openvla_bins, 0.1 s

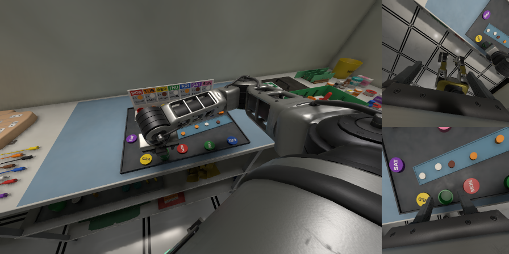R -104 79 473, -9 42 90, 97 -18 19, 58. L -282 32 90, 0 70 72, 80 -43 42, 110. Base. Head -37 46. Camera 460, 0 -70 -72

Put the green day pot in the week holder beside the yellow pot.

128 131 131 128 128 128 135 128 128 128 128 128 128 255 128 128 128 128 128
